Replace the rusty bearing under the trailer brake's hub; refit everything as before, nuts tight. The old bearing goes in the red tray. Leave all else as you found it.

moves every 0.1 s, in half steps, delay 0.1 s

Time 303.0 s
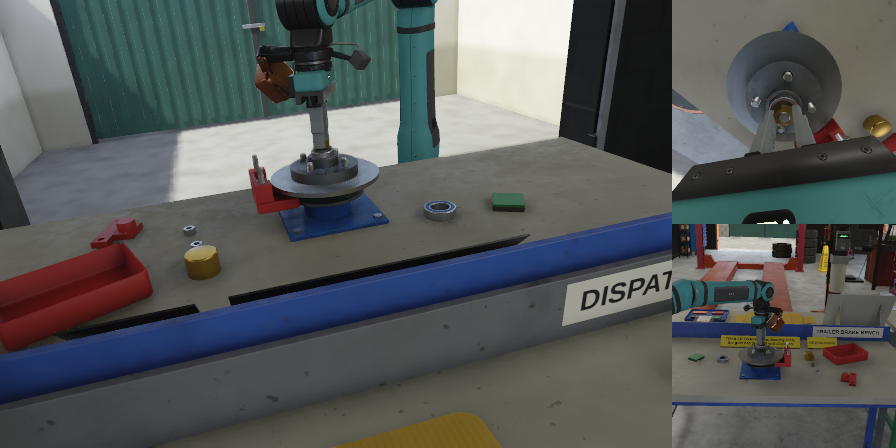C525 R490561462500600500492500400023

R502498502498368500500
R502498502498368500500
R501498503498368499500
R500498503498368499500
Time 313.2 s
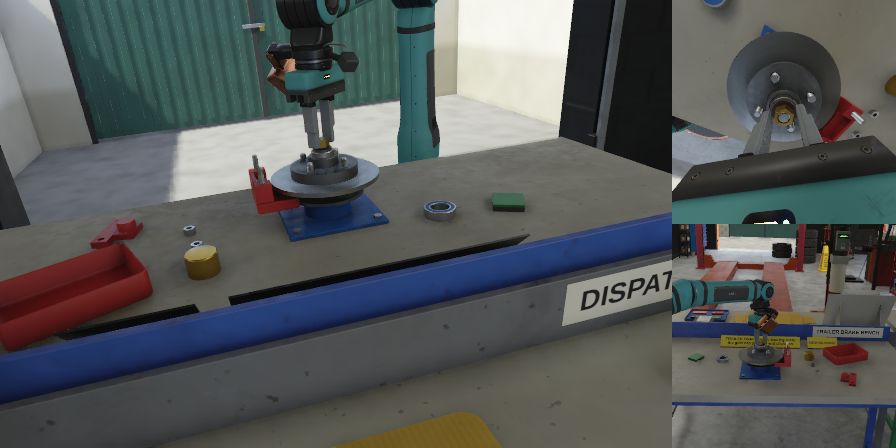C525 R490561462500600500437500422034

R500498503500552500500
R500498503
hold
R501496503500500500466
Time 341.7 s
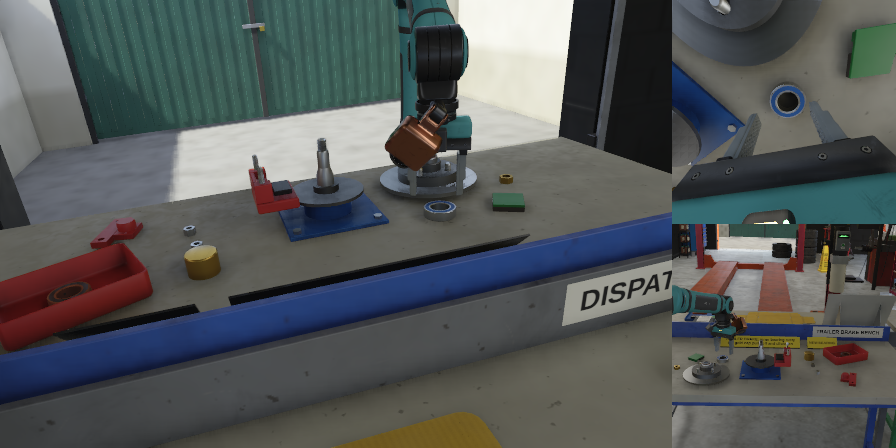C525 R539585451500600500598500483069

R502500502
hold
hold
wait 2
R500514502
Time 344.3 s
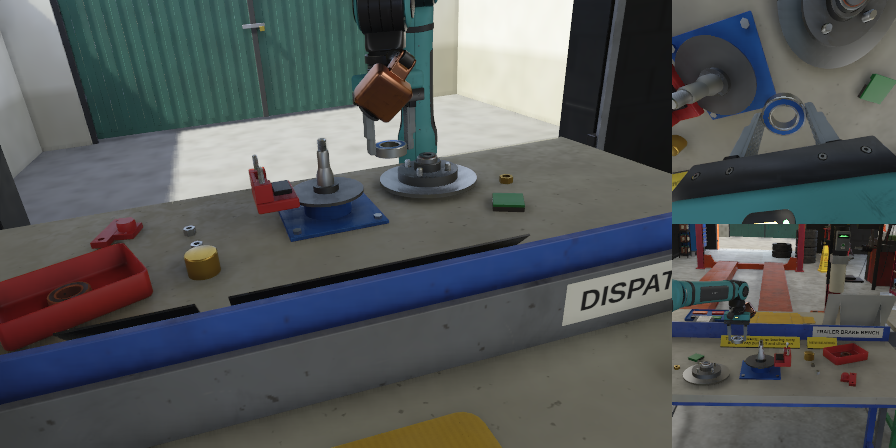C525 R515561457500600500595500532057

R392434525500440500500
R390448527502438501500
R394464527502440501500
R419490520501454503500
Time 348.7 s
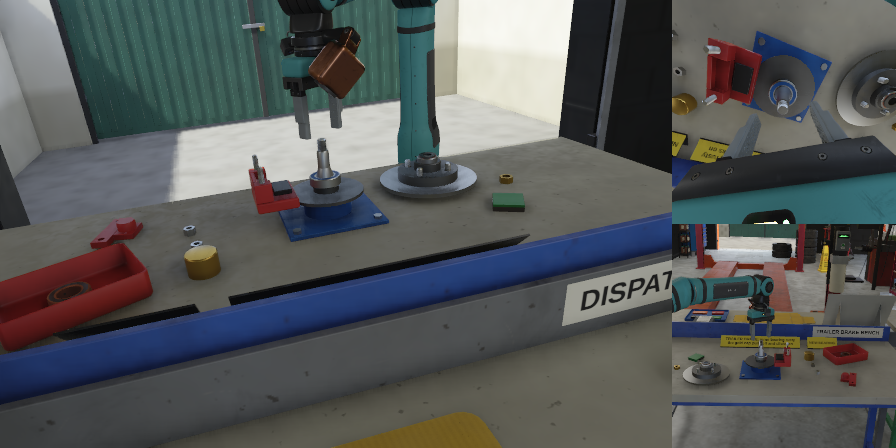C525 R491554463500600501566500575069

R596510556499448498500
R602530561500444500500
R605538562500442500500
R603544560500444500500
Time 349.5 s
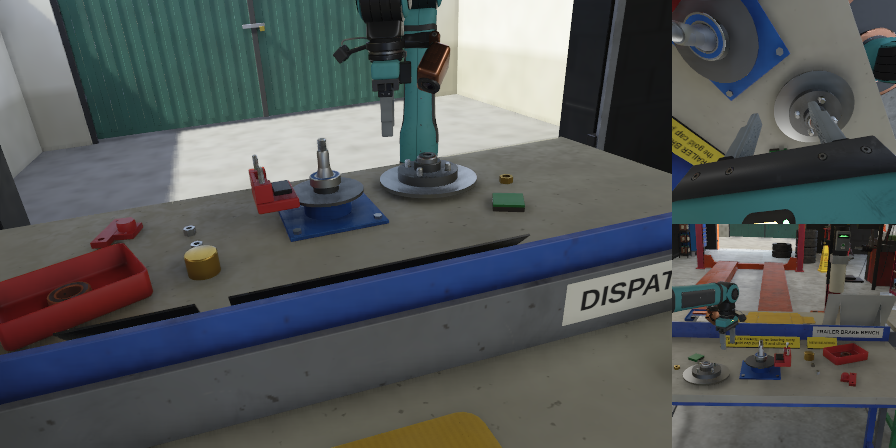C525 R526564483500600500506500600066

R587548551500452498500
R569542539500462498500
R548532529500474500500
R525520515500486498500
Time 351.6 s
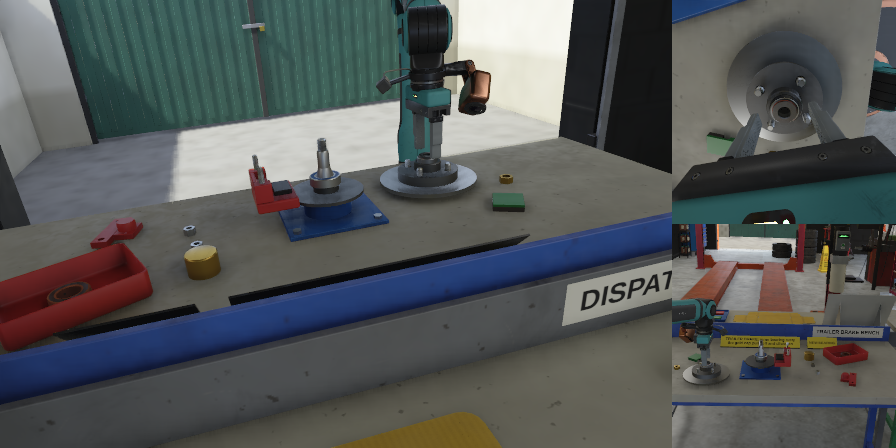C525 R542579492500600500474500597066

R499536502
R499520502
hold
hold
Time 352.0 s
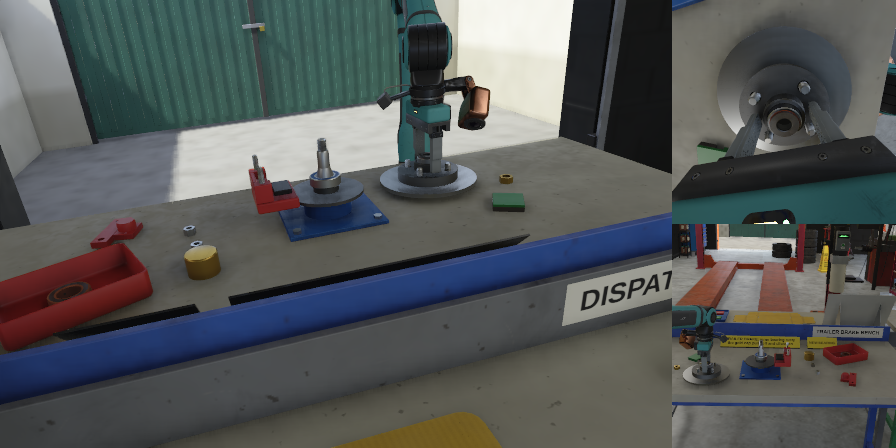C525 R542585492500600500474500597066

R499498502500502500460
R499498502500502500460
R499498502500500500460
R498498501500500500490
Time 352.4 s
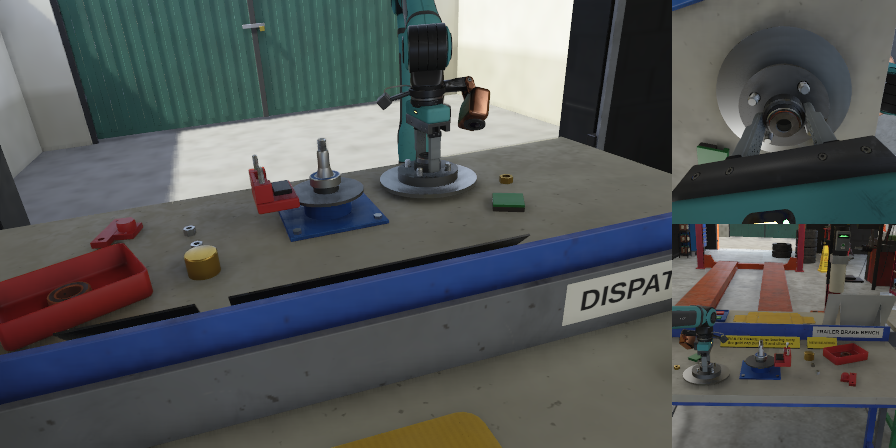C525 R542585492500600500475500597054

R498496501500500500490
R498486501500500500490
R498468501
R496442501
R494410498
R489388495
R482362491
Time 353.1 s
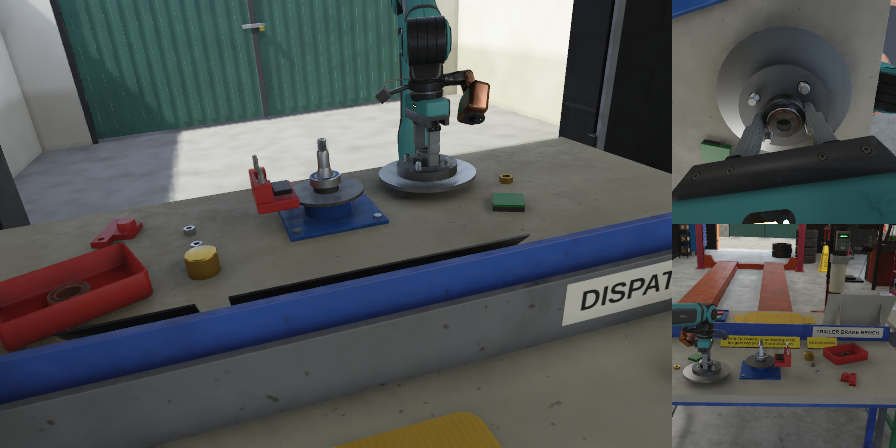C525 R541580492500600501474499597054

R471364484
R460368477
R448390470
R439400466
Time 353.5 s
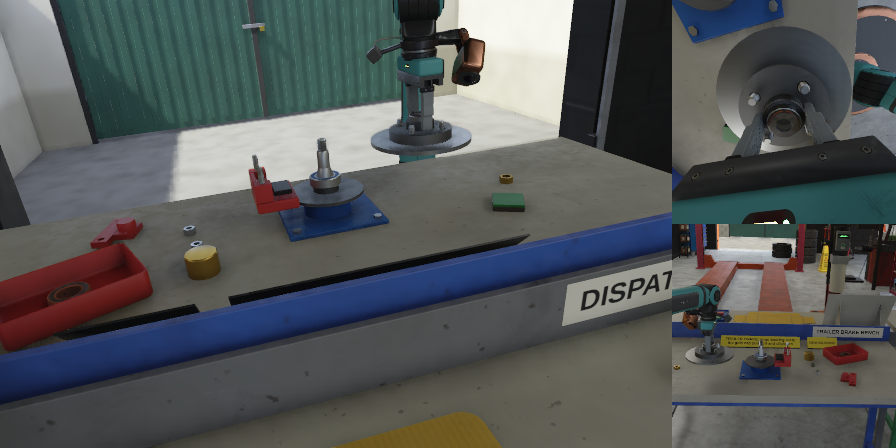C525 R537561490501600501474499597054

R430410461
R424418460
R417430454
R413440453
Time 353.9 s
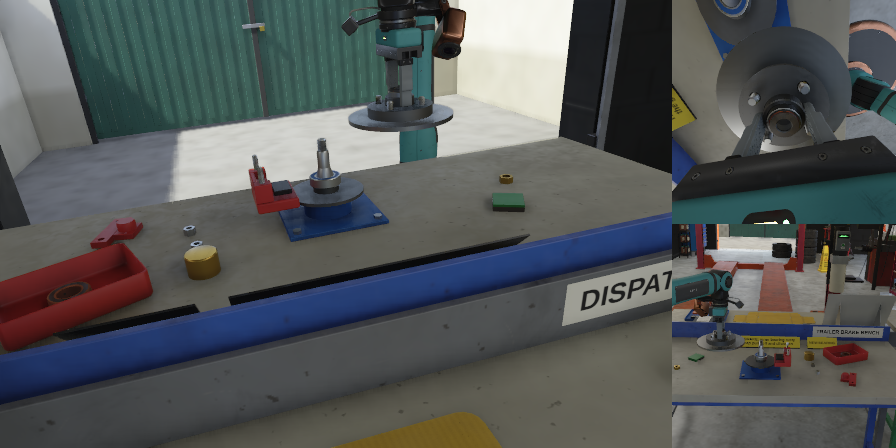C525 R526548483501600501474499597054

R410450450
R407460451
R407470451
R407478451
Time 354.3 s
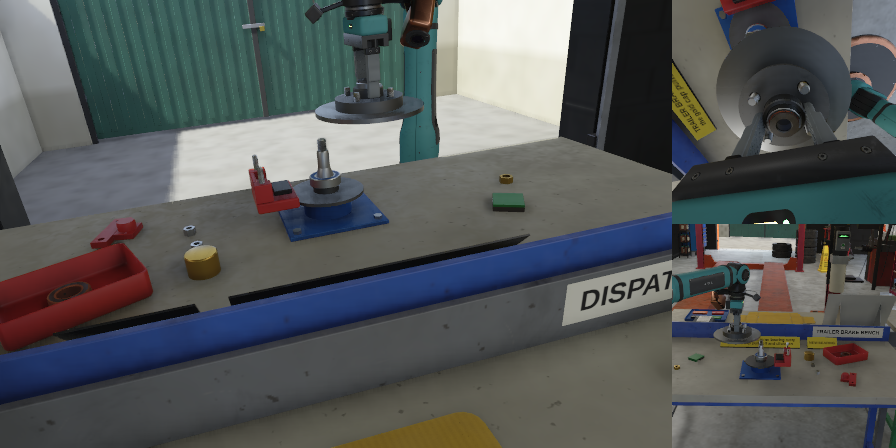C525 R508542473501600501474500597054

R413486453
R420494457
R440500470
R459500481
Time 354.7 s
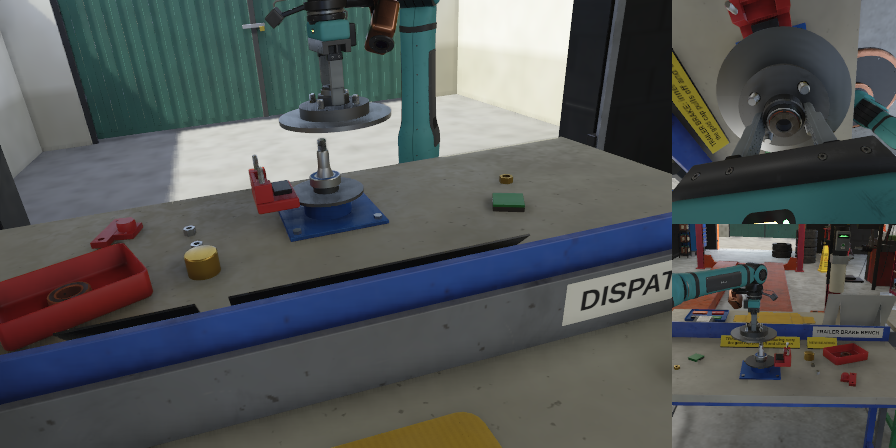C525 R495543465501600501474499597054

R481492493
hold
R499478502
hold
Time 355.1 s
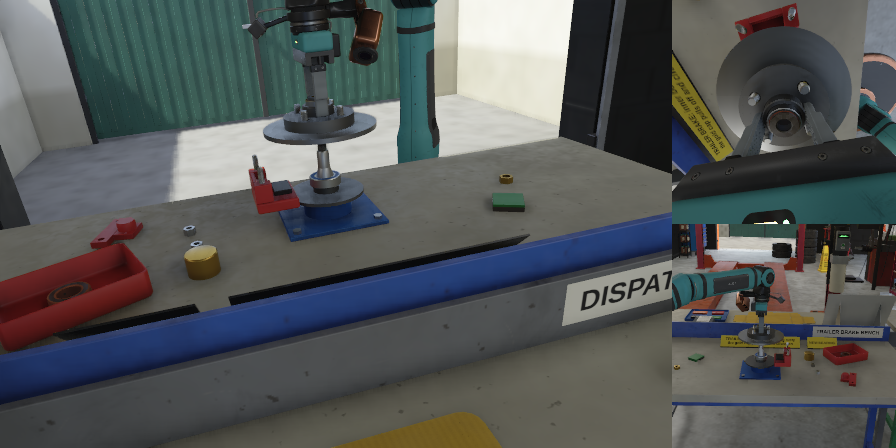C525 R489546462500600500475500597054

hold
hold
hold
R501480504
R503480505
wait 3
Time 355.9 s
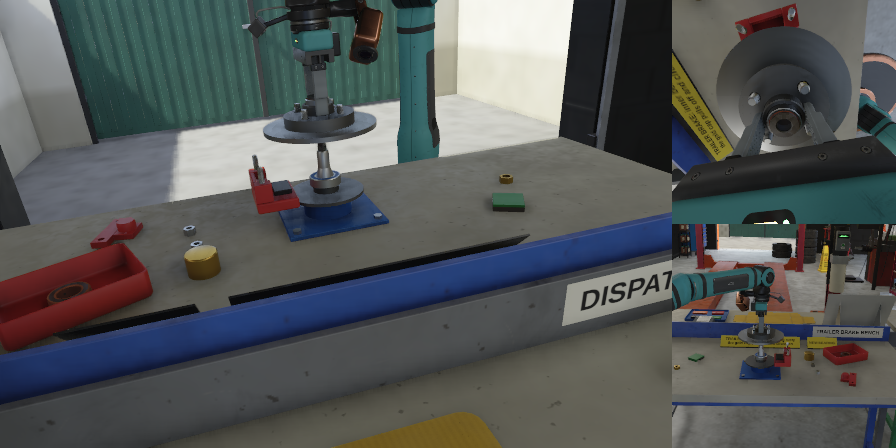C525 R490546462500600500475500597054

hold
R501498502
R501516502
R501538502
R499548504
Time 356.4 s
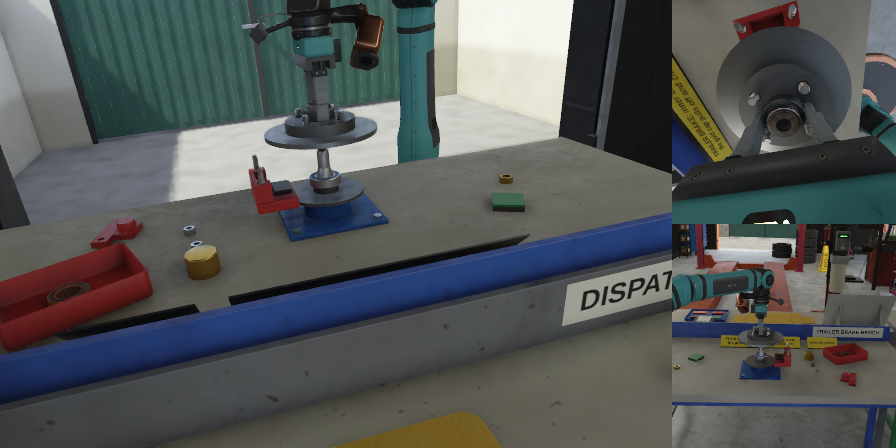C525 R490550462500600500475500597054

R501548504
R501540504
R501528502
R501518502
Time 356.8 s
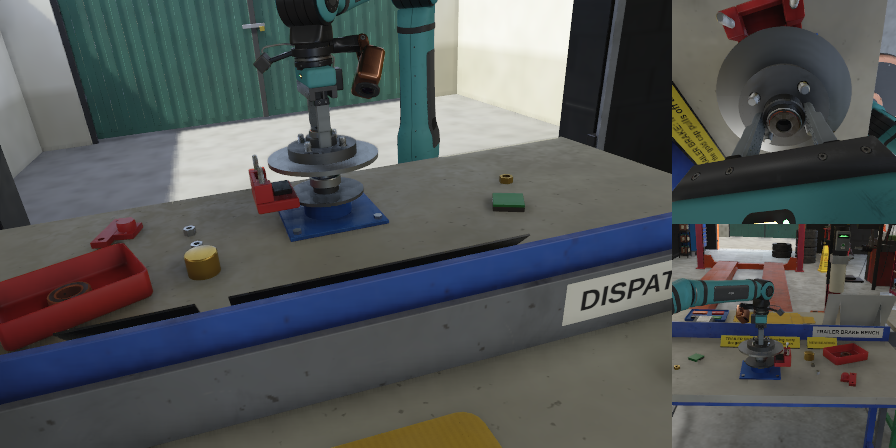C525 R490561462500600500475500597054

R501514504
R501512504
R501512504
R501508502
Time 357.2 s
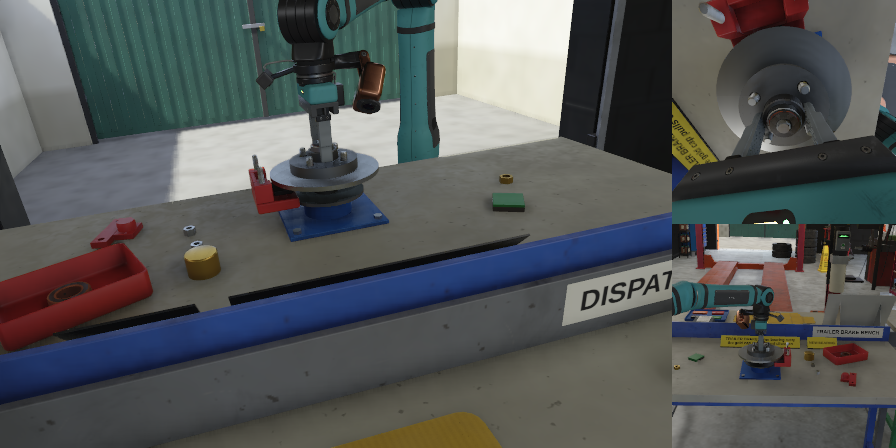C525 R490567462500600500475500597054

R501500502
hold
hold
R501486502
R501498502500500500513
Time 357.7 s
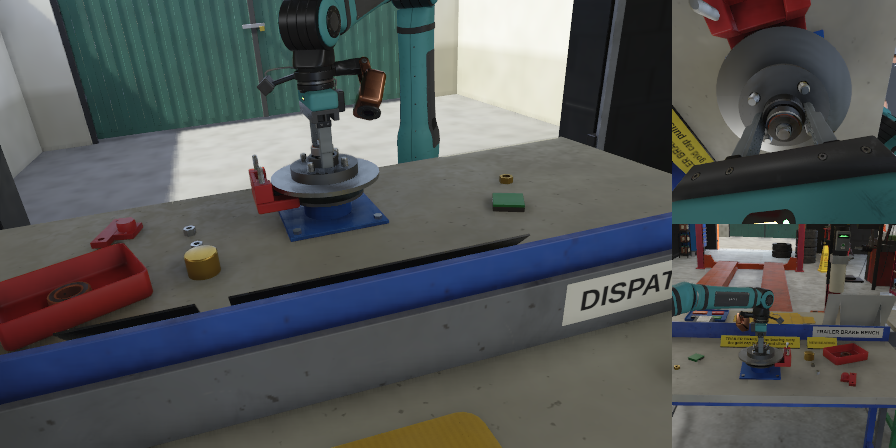C525 R490569462500600500475500597054

hold
hold
hold
R499498502
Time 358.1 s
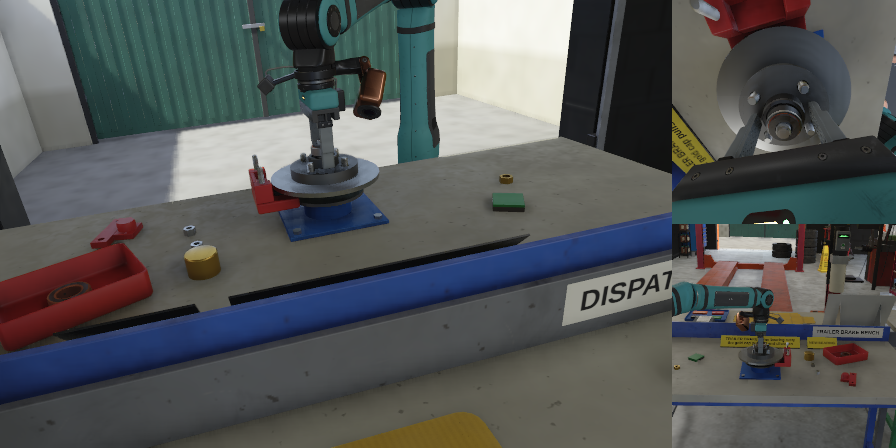C525 R490569462500600500475500597067

R499486502
R501472502500500500493
R501454502
R501442504
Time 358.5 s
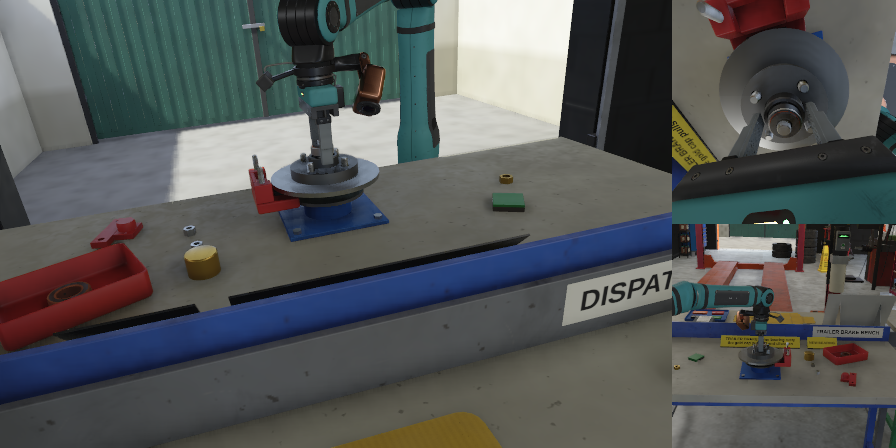C525 R490566462500600500475500597060

R501442504
R501454504
R501472502
R501486502500500500497
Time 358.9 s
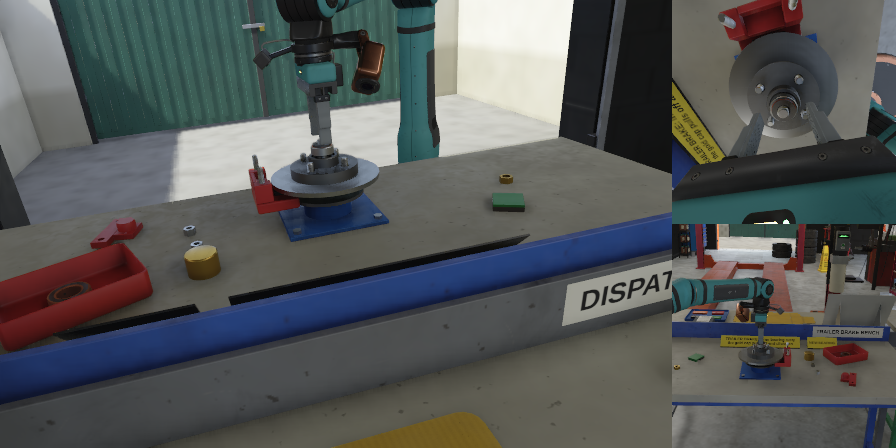C525 R490558462500600500475500597060

R501494502500500500497
hold
R499498502498500499463
hold
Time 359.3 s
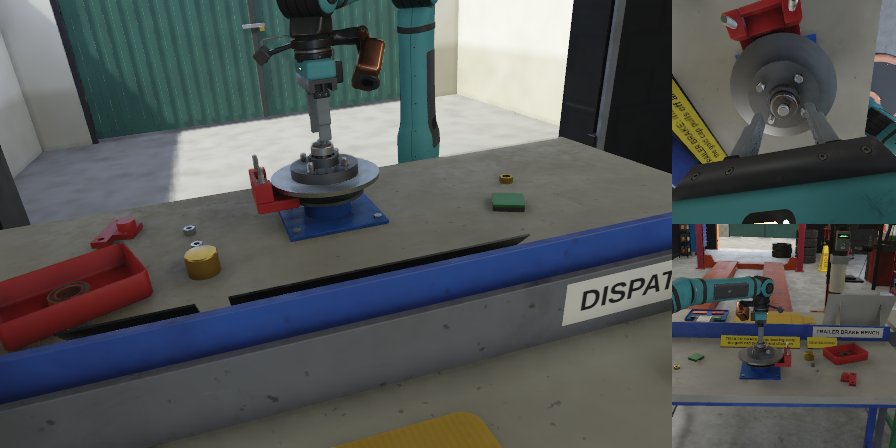C525 R490557462500600500475500597046

hold
R501496502
R501502502
R501514502
R501526502
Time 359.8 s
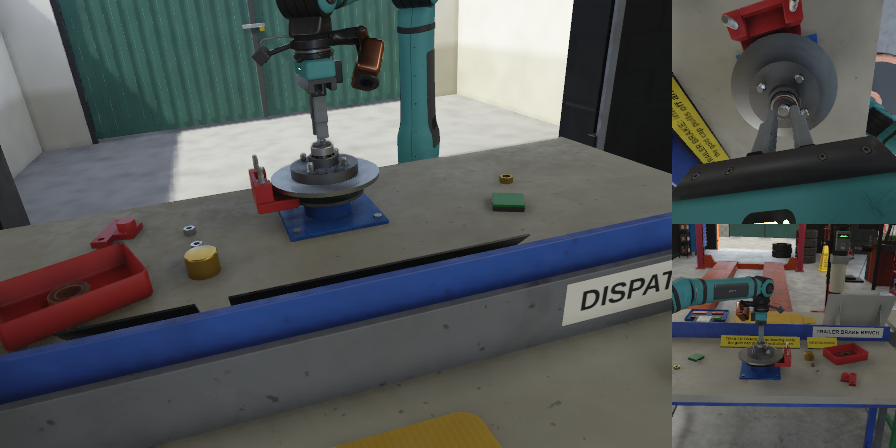C525 R490557462500600500475500597020

R501530502
R501530502
R501528504
R501524502
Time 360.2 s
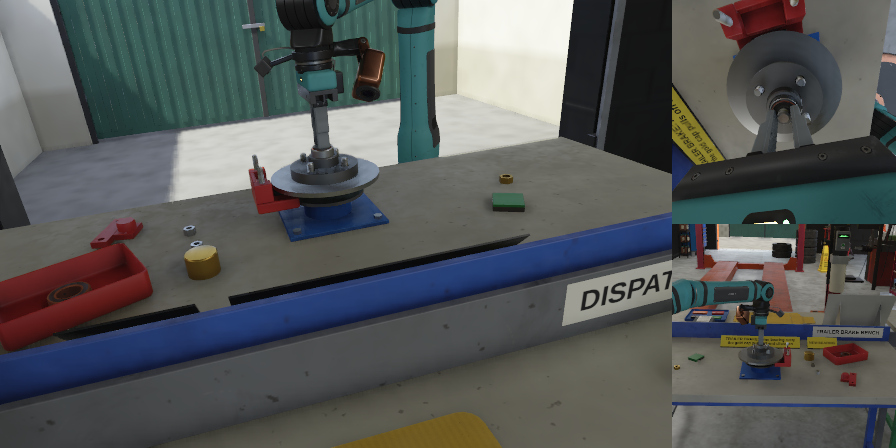C525 R490562462500600500475500597020

R499524502
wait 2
R499506502
R499488502
R501462502500500500500
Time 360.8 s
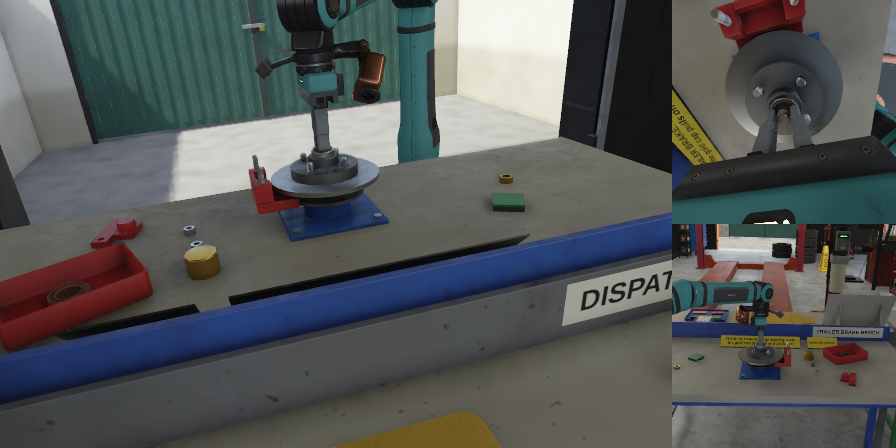C525 R490562462500600500475500597019

R507438506500500500503
R536436513500498500500
R569456522500494500500
R600484528500492500500
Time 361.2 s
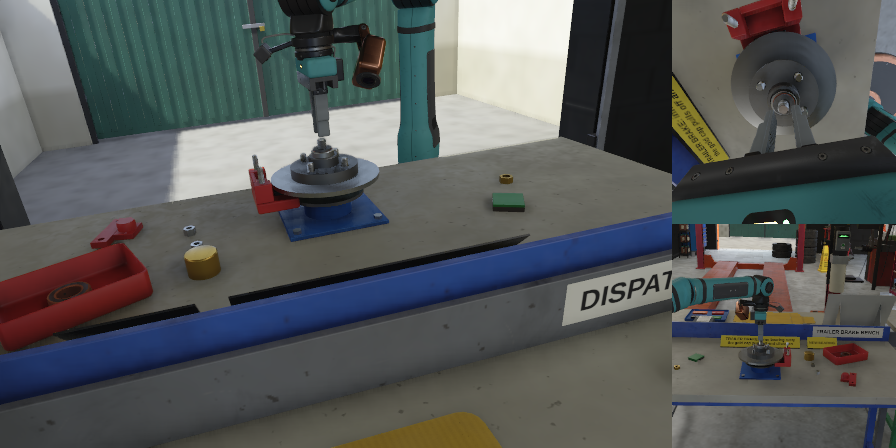C525 R491555463500600500474500597023

R616506532500492500503
R620524533500492500500
R620534532500494500500
R619538534498492499500
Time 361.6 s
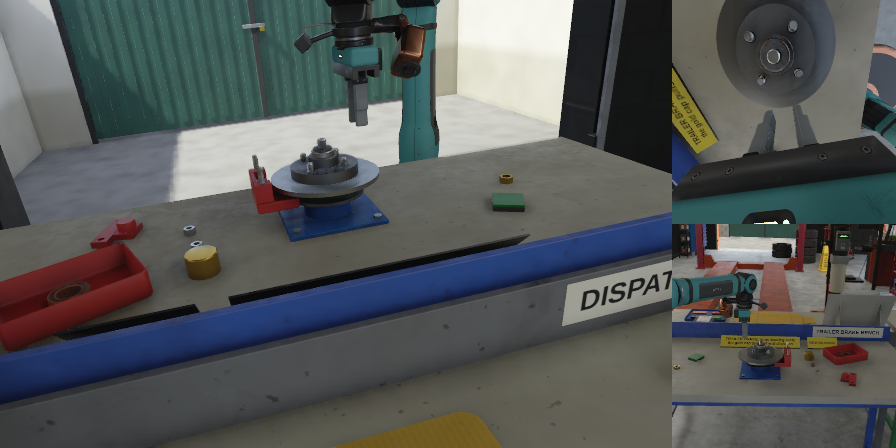C525 R509554467500600500470500595026

R620542533499492497503
R617544534499492497500
R618546532501494498500
R616548532501494498500
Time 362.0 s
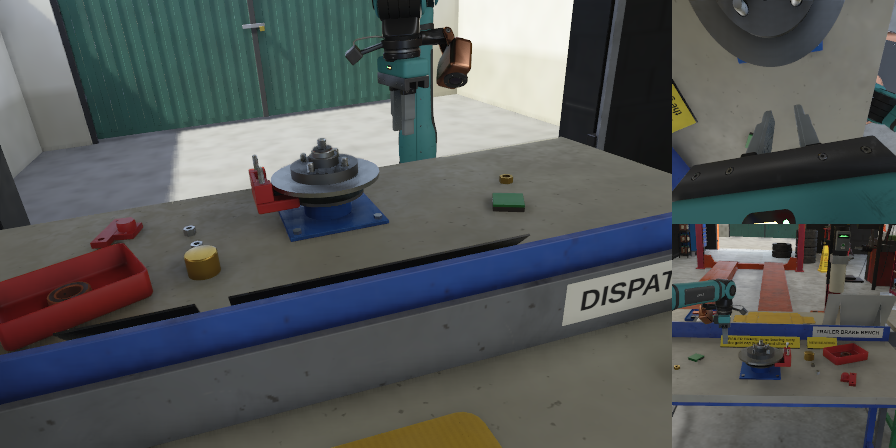C525 R530562473500600500466500594029

R616548532501492498504
R614550532499492497500
R615552531499492497500
R615554531499492497500
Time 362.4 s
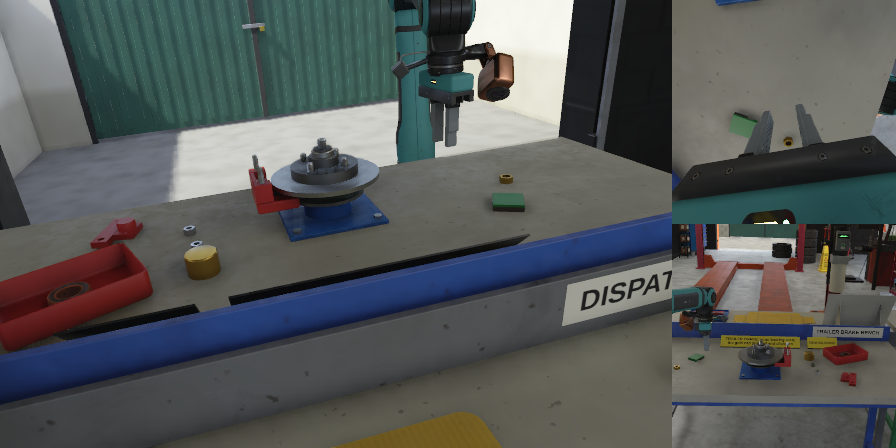C525 R550570478499600500462500592033

R614554530501492498503
R610552529501494498500
R600552526501494498500
R580542522
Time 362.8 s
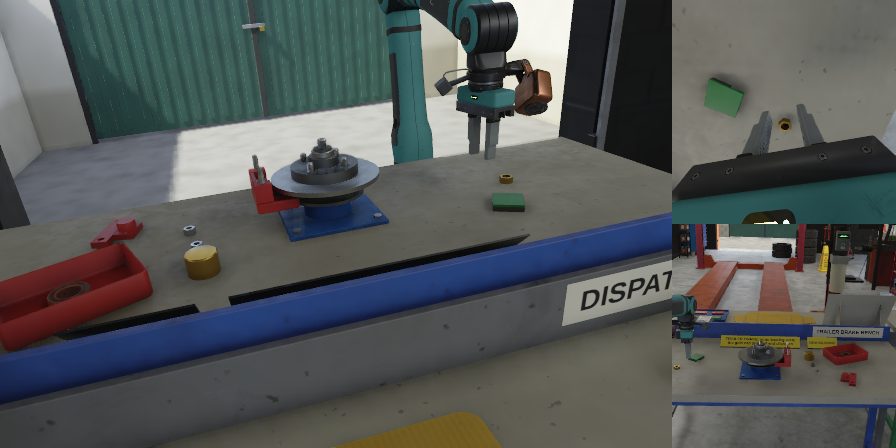C525 R569580483499600500458499591036

R557534516499496497500
R531518509
hold
R504500502
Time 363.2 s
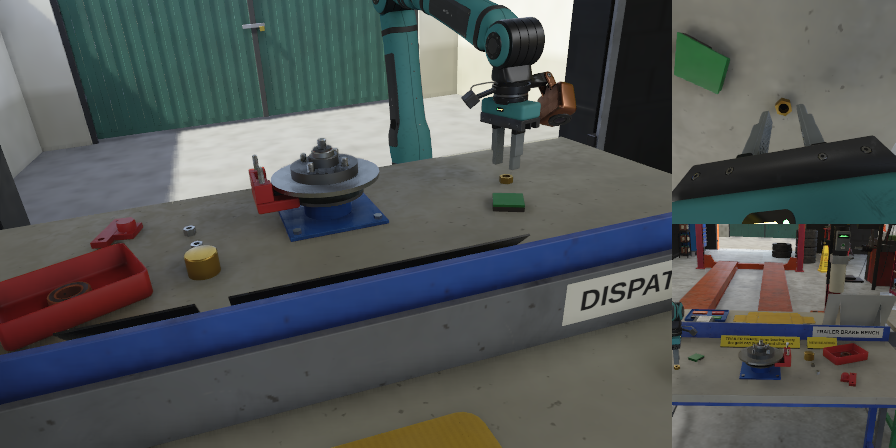C525 R581586486500600500455500590036

R501498503500500500500
R499498502
hold
hold
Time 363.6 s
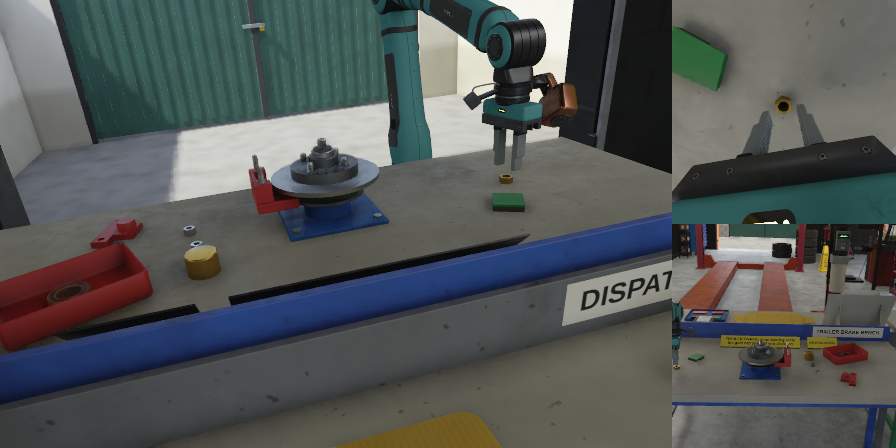C525 R581587486500600500455500589036

hold
hold
R498500499
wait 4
R497514501
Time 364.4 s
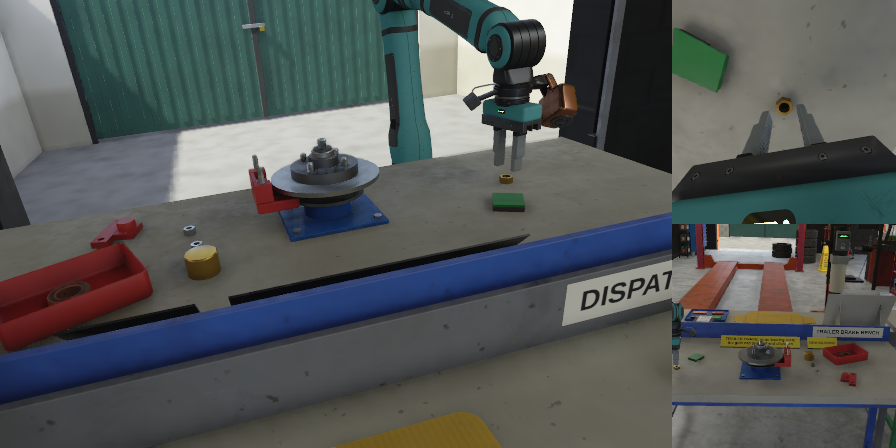C525 R581587486500600500455500589036

R498528499500502500500
R498538499
R498534499
R499524502
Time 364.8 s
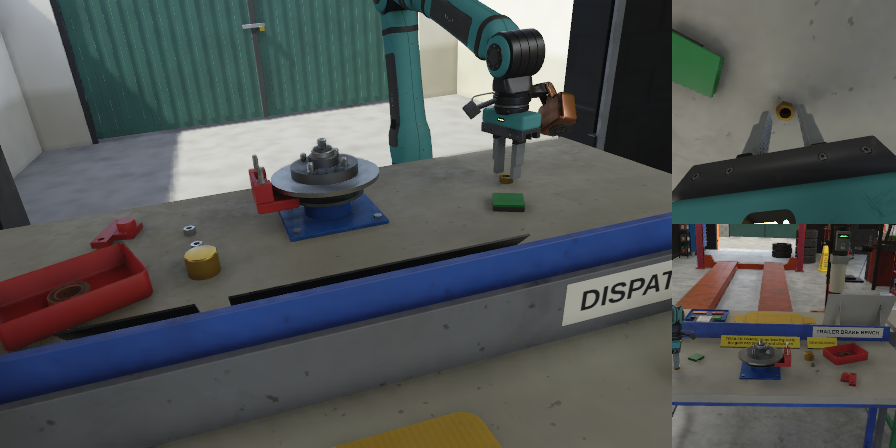C525 R581592485500600500456500590036

hold
hold
hold
R499498502500500500464
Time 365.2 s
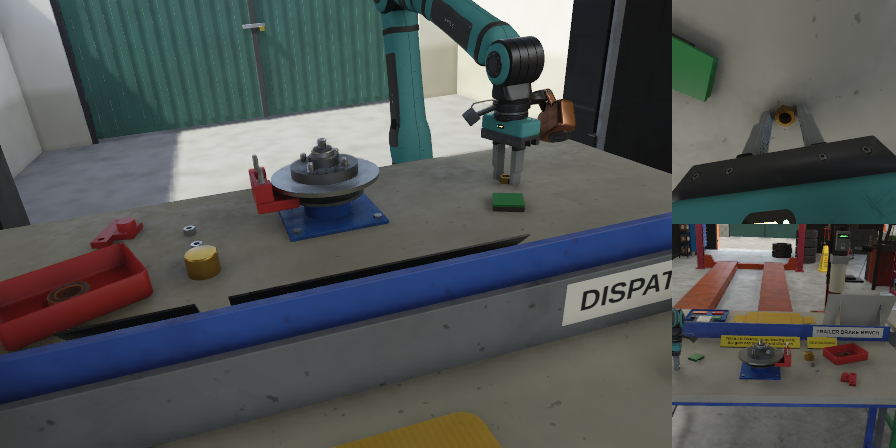C525 R581594485500600500456500590036

hold
hold
hold
R497490501
R493474501
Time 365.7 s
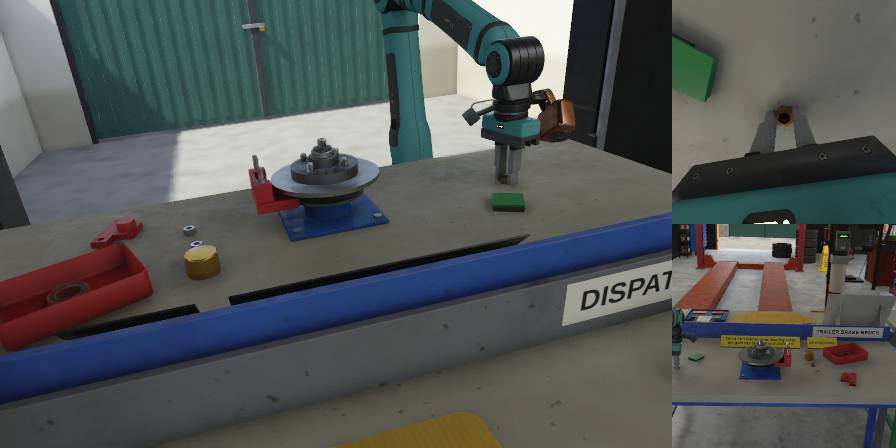C525 R581594485500600500456500590023

R476454495498498499500
R450438489498494499500
R424430483500492500500
R404428477500490500500
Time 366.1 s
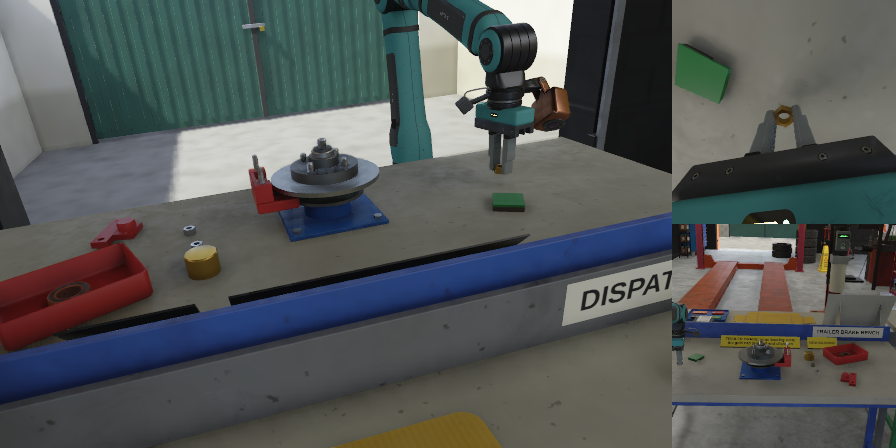C525 R576587484501600500454501589023

R394432474501490503500
R390434473499488502500
R386438474501488503500
R386440473499488502500
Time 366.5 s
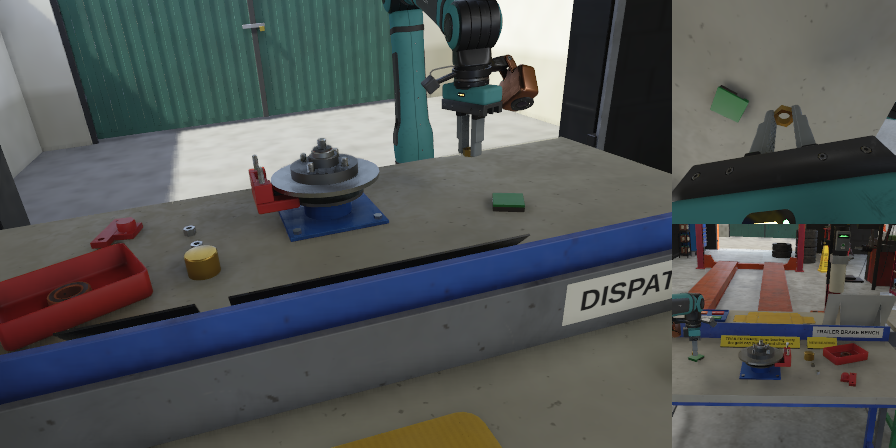C525 R558575480501600500449501586023

R384442472501488503500
R383444472499488502500
R382446473501488503500
R381448472501488503500
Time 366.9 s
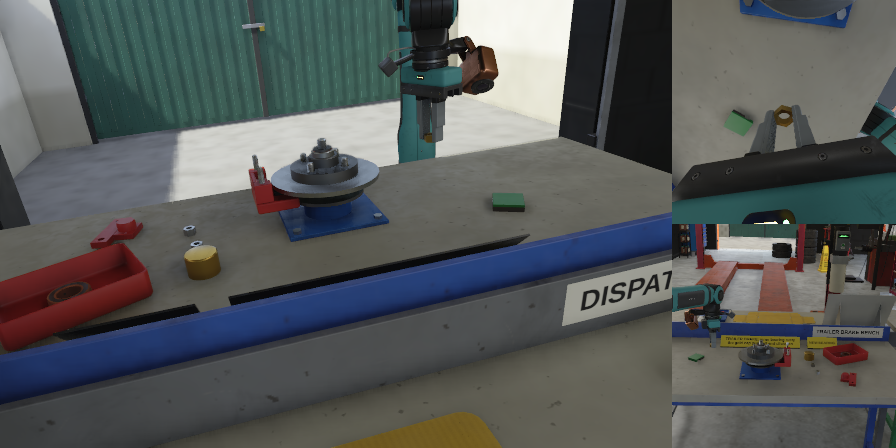C525 R538565475501600500442501582023

R380450472500488503500
R380454471500488503500
R377456469499488502500
R378460470499488502500
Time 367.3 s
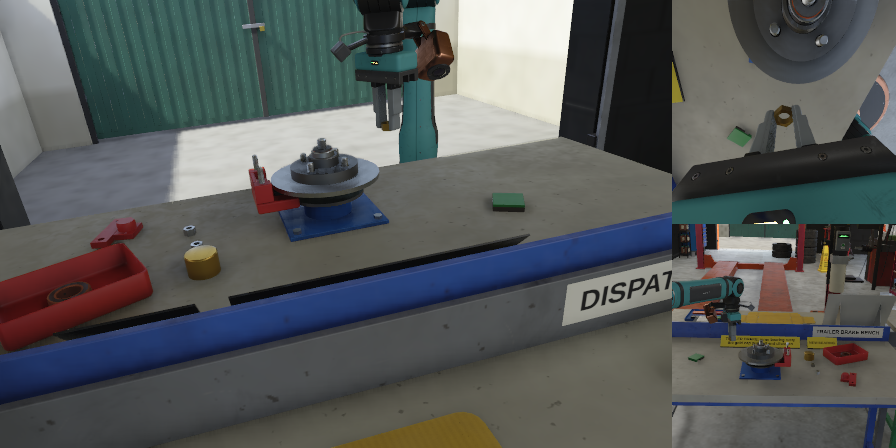C525 R518557469501600500437500577023

R379468470499488502500
R382480472500488503500
R398494476500490503500
R427512484501492501500
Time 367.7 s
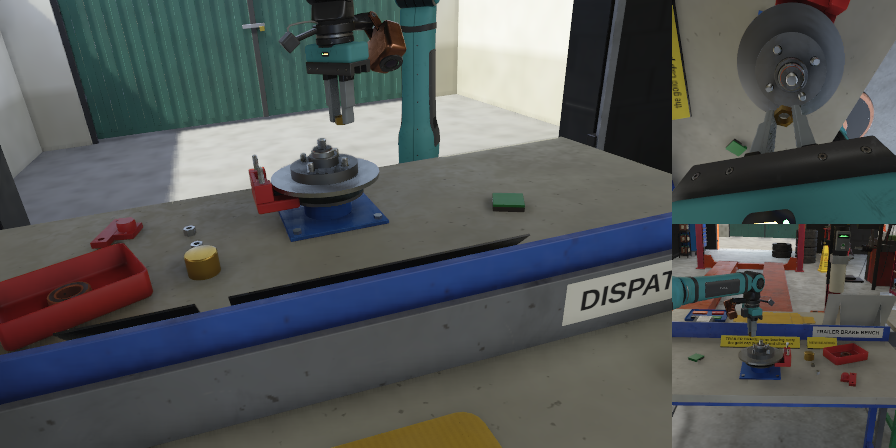C525 R497552464501600500431501573023

R459518491
hold
hold
hold
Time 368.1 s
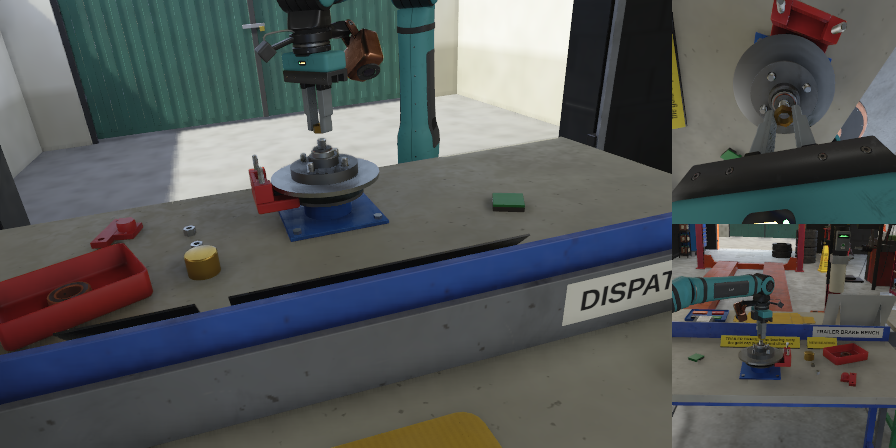C525 R490554462501600500429500571023

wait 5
R501498504
hold
hold
R501504501
R500512500
R500520500
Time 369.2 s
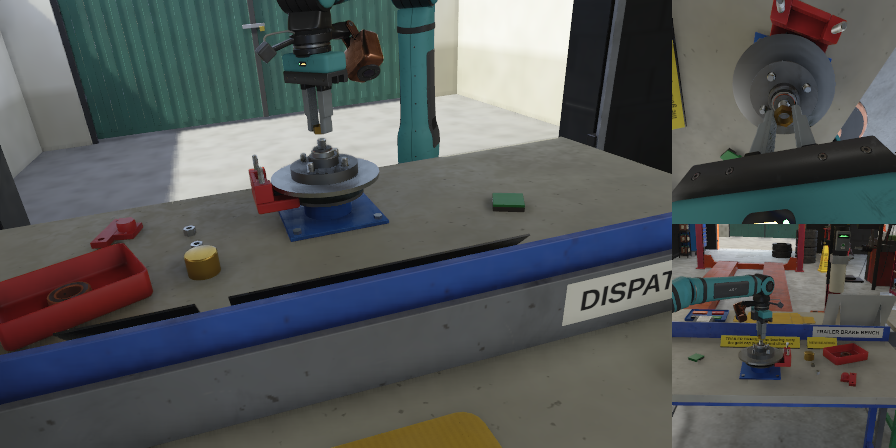C525 R490555462500600500429500571023

R500524503
R500522503
R501520504
R501514501
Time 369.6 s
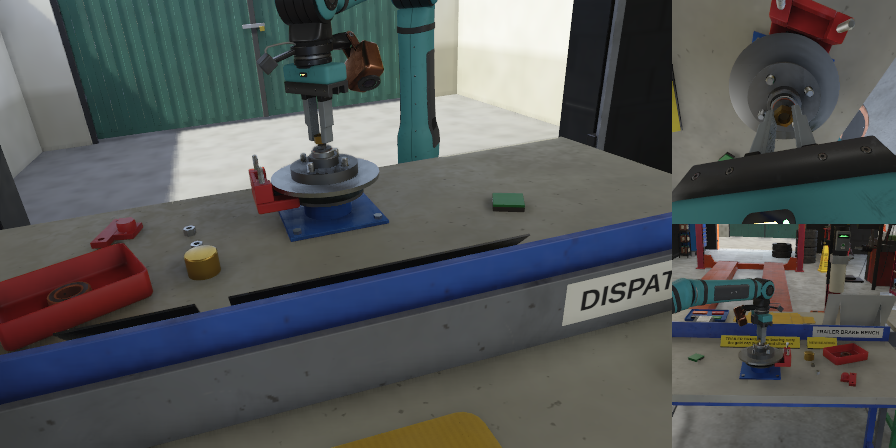C525 R490559462500600500429500571023

R501506501499508501500
R500502503500546500500
R500502503500590500500
R500502503500624500500
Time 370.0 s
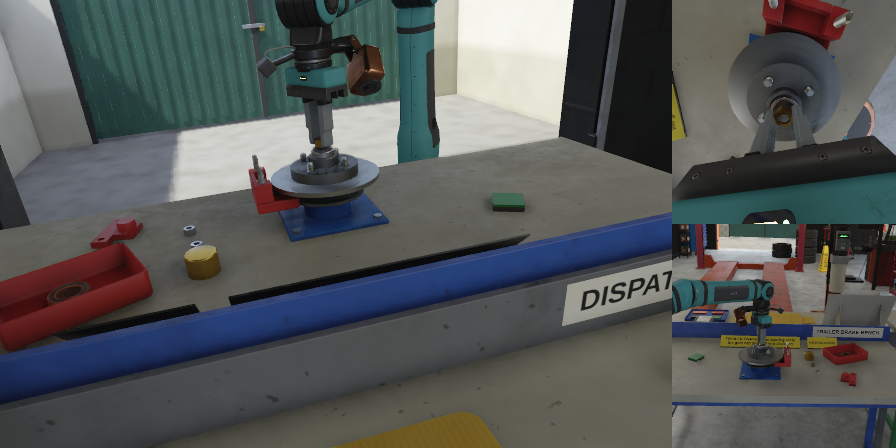C525 R490560462500600500440500580023

R501502503500636500500
R500502504500640500500
R501502504500640500500
R502502504500640500500
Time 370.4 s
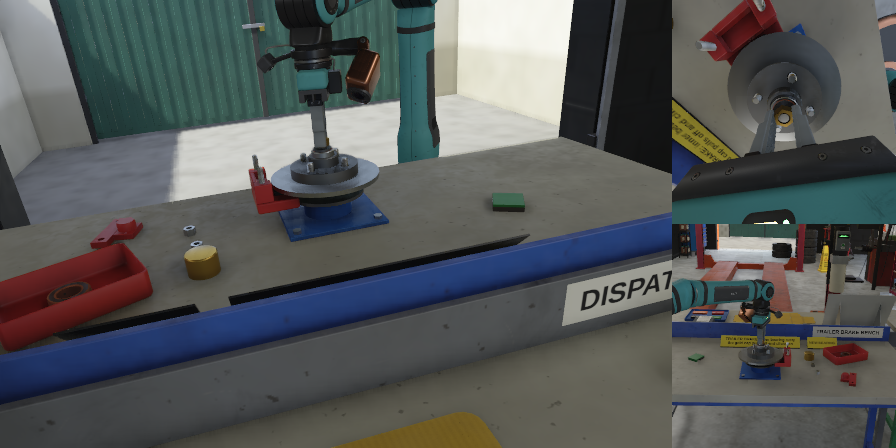C525 R489561462500600500515500599023

R501502504500640500500
R502502504500640500500
R503502503500640500500
R503502503500640500500
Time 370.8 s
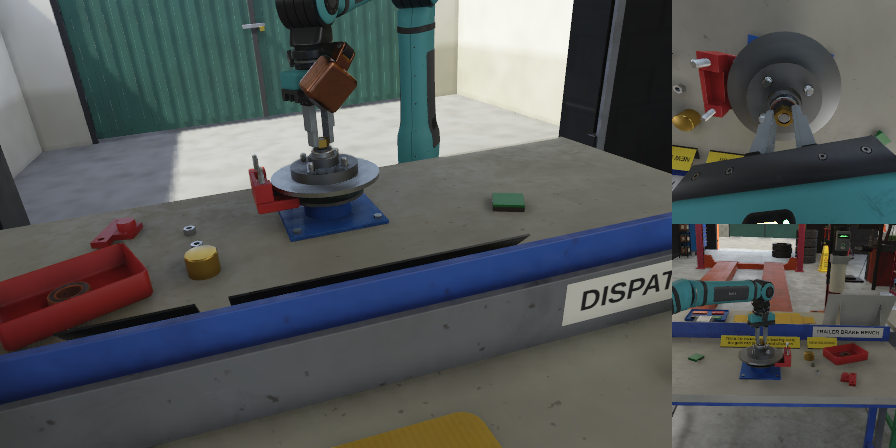C525 R490561462500600500583500555023

R503502504500640500500
R501502502500640500500
R502502502500640500500
R502502502500640500500
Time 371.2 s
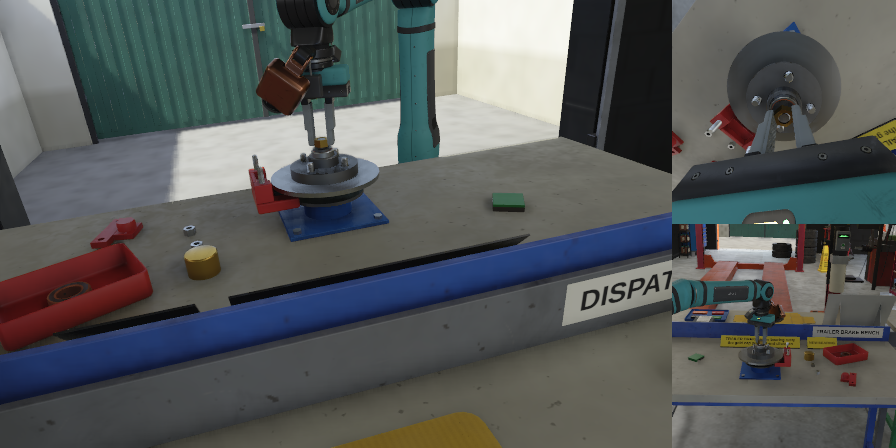C525 R490561462500600500597500475023

R503502501500640500500
R501502502500640500500
R501502501500640500500
R502502501500640500500
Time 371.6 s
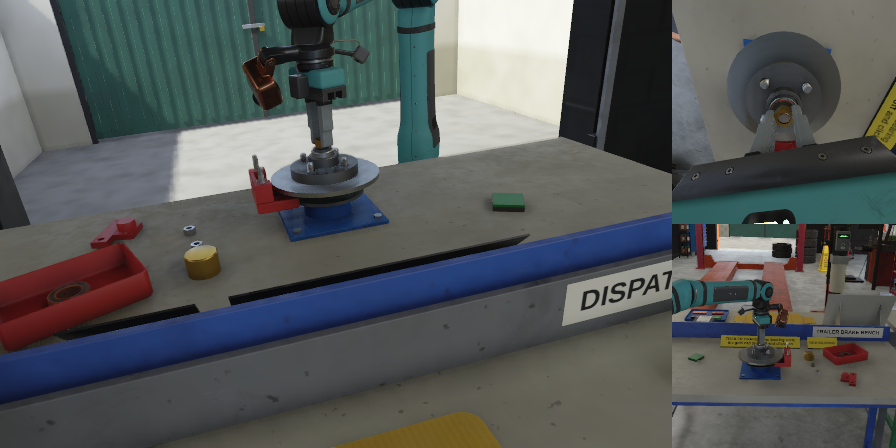C525 R490561462500600500546500411023

R501502503500640500500
R500502502500640498500
R500502502500638498500
R500502502500628500500
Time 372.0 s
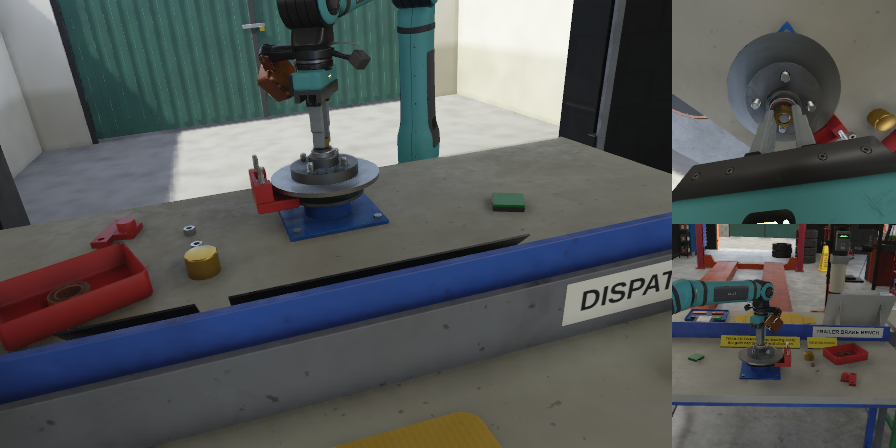C525 R490561462500600500465500406023

R501502502500612500500
R501502502500576500500
hold
hold
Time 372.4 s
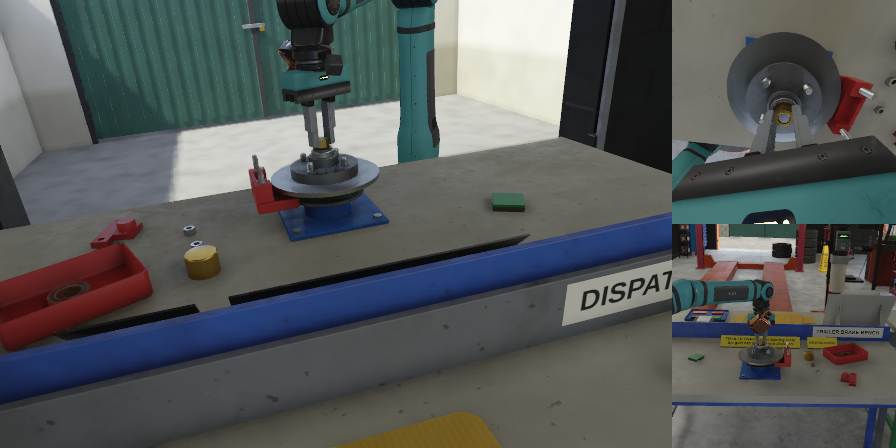C525 R490561462500600500418500443023

hold
hold
R501502503498500499511
hold
hold
